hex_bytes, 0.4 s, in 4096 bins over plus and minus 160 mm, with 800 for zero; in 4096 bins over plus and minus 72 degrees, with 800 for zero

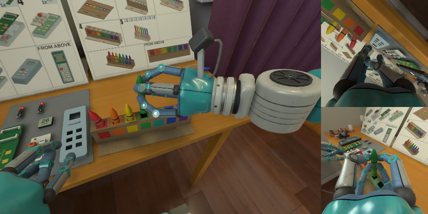R -32 178 212, -93 19 33, 36 70 61, 19, tips 0 -17 122, 15 0 122, 0 15 123, -16 0 123. L -179 241 97, -9 56 83, 6 83 -55, 0, tips 0 -22 111, 18 0 130, 0 -25 130, -17 0 131. Base. Head -20 47. Camera 315, 0 73 68, 100 0 0

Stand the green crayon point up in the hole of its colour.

7B0853805800800800F84800800800800800800800800800800800800800800800800800800FFF800800800800800800800800800800800800800800800800800
